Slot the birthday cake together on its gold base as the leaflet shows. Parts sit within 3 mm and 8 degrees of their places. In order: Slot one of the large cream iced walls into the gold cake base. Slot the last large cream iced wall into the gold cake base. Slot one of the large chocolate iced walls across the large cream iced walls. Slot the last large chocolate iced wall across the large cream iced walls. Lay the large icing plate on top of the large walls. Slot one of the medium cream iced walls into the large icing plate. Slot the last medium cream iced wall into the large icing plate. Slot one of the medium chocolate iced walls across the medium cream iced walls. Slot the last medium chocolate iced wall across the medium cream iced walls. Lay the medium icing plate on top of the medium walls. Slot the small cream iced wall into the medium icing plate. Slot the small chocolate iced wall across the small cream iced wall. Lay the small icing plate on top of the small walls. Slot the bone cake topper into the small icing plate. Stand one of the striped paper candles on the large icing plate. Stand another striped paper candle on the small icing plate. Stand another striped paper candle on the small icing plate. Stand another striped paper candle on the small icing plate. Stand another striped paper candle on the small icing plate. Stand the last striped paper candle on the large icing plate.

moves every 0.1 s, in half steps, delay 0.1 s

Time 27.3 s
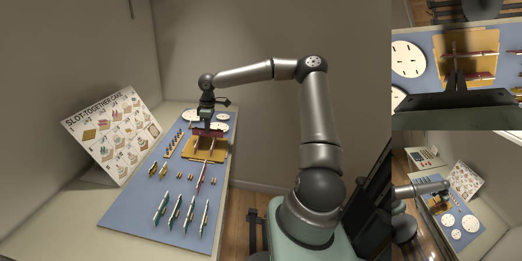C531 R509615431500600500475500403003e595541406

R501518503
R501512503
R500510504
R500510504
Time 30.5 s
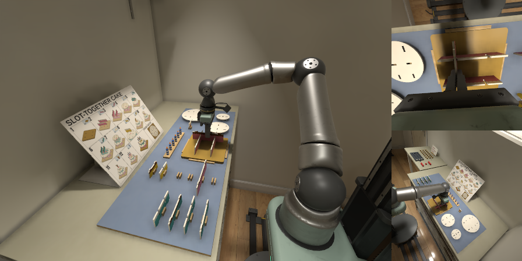C531 R510621432500600500475500403003e595543408

R497512501
R497512501e500510507
R497510501e500508507
Re500504504
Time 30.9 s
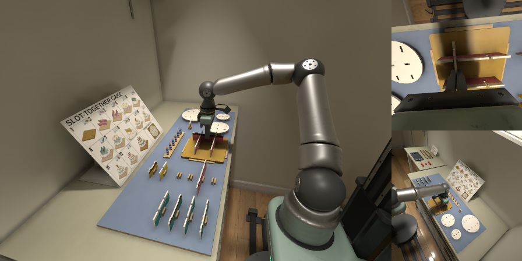C531 R510622432500600500475500403003e595544409

hold
hold
R497504501
R497506501
R497510501
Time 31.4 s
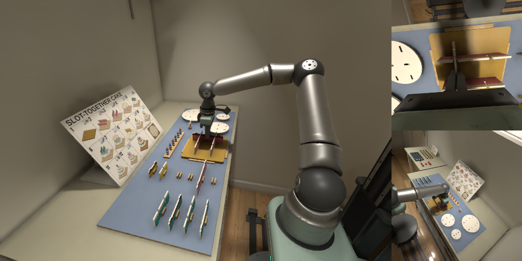C531 R510623432500600500475500403003e595544409

R497510501
hold
R499504502500500500510
hold
hold
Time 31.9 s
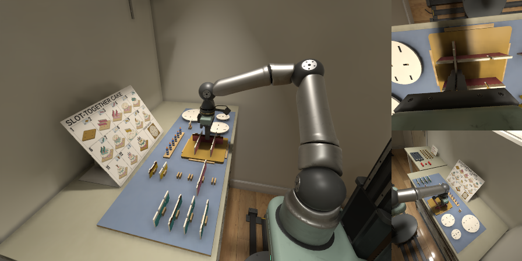C531 R510623432500600500475500403012e595544409

hold
R498496499
R500478500
R499456497500500500507
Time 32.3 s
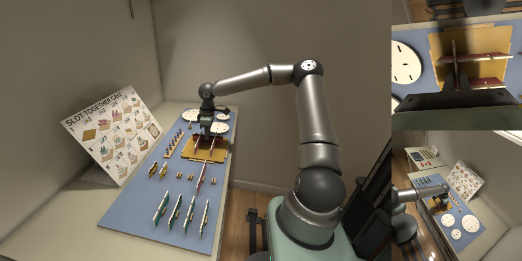C531 R509622432500600500475500403013e595543409

R500438488500494500500e507482484
R496434479500486500500
R494458466500476500500
R493490454500466500500
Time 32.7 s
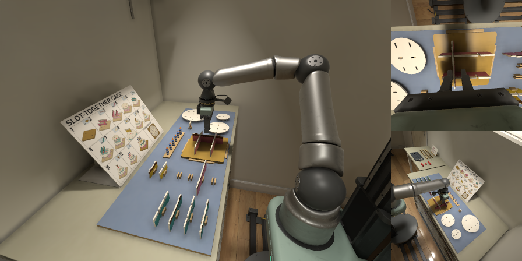C531 R508609428500600501485501401020e596539405

R495504450500464500500
R494504452500464500500e503508507
R491504453498464499500
R491504453498464499500
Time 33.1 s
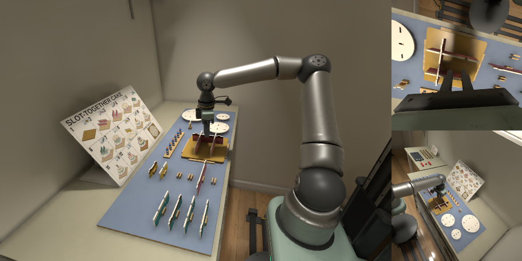C531 R507610417500600500513500401020e596541406

R494504452500464500500
R495504453500464500500
R494504455500464500500
R492504455498464499500e495514513
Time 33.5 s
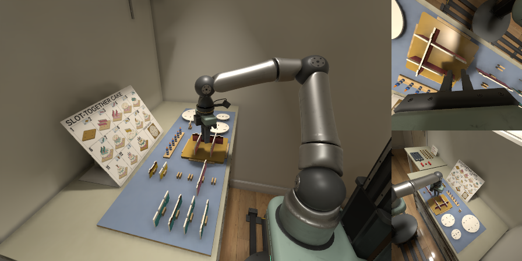C531 R506611406500600501541501409020e596541406

R493504454497464501500e491516515
R492502455499464502500e491512511
R494502455500464500500e488510509
R494504455500464500500e484510511
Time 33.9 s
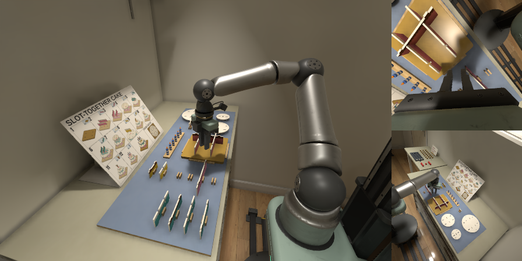C531 R504612396500600500565500424020e593544409

R493504454500464500500e482508510
R493504454500466500500e480508509
R494504452498464499500
R494504452498464499500
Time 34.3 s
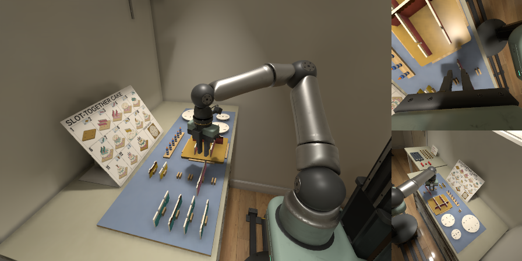C531 R503612387500600500581500442020e590545411

R492504451500464500500
R492504451500466500500
R495512457500470500500
R495522465500476500500
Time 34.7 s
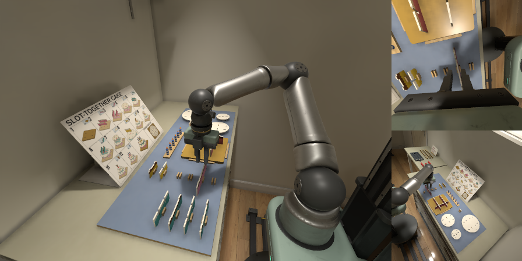C531 R501614375500600500595500468020e583547413

R498526480500486500500
R500524493
R499514497
R498504499
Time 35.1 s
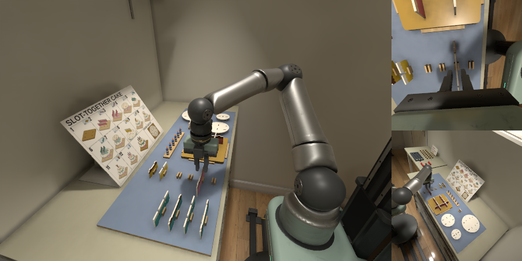C531 R501619372500600500597500474020e580548414

Re500508507
hold
hold
R502516501
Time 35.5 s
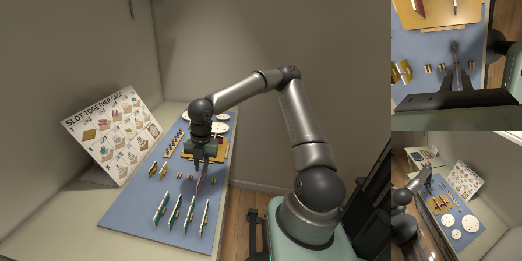C531 R501619372500600500597500474020e580549414

R501532503
R502532501
R500526500
R500514500
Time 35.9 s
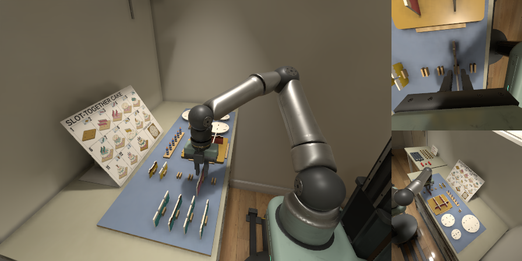C531 R501625372500600500597500474020e579551416

R500504500
hold
R500500500500500500480
hold
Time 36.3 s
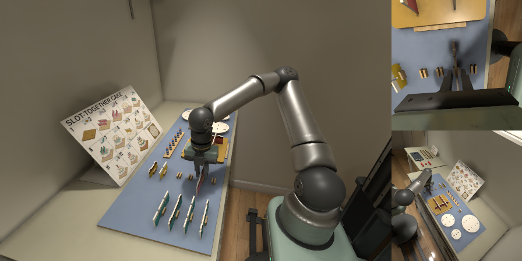C531 R501626372500600500597500474014e579551416

hold
hold
R499488502
R499470502
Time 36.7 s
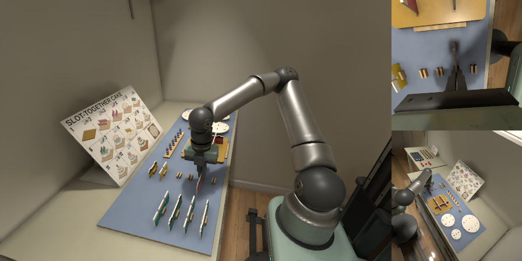C531 R501625372500600500597500474003e579551415

R501456505500506500500
R503448518498516499500
R503456527498526499500
R502476532500534500500e522488490
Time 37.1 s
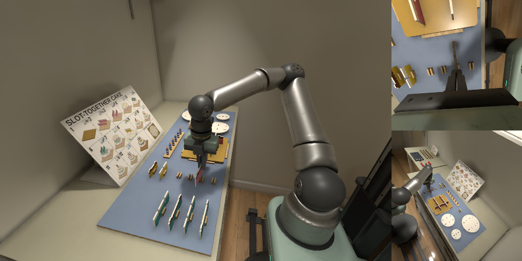C531 R501615376500600499593499463003e583547413

R504490533500536500500
R503494534500534500500
R502492532500534500500
R502492532500536500500
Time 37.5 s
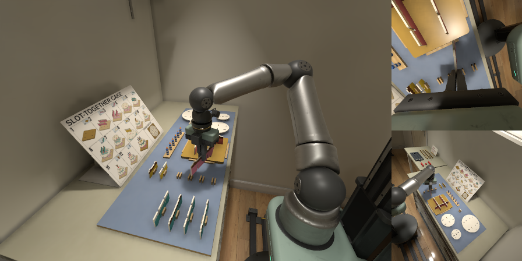C531 R502613383500600499580499439003e588544410

R504494533500536500500
R504494533501534498500
R502492532503534499500
R502492532502536501500e512490488
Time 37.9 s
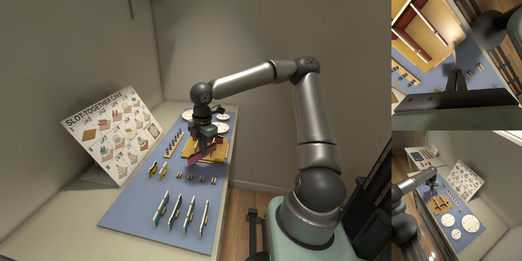C531 R502611391500600500560500420003e590541407

R503492530500536500500
R502492532500534500500
R503492530500534500500
R505494531500536500500
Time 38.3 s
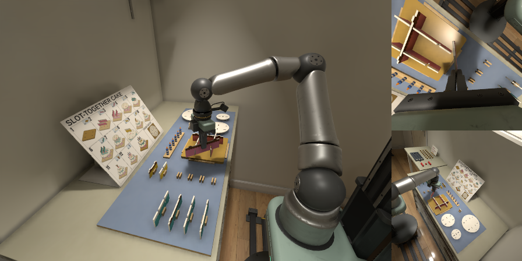C531 R503609398500600500536500407003e592538404

R502494532500536500500
R502492532500534500500
R504492533500534500500e502492492
R504492533500536500500e502492492
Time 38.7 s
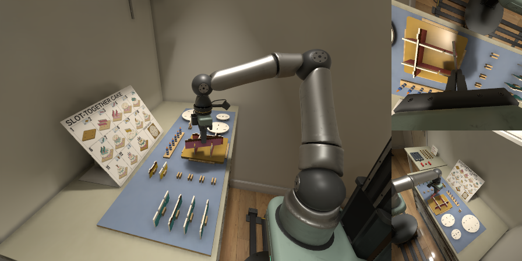C531 R504608405500600499509499400003e593536401

R503492534500536500500e499490490
R504492533501534498500e497490489
R503500530500532500500
R501514526502526501500
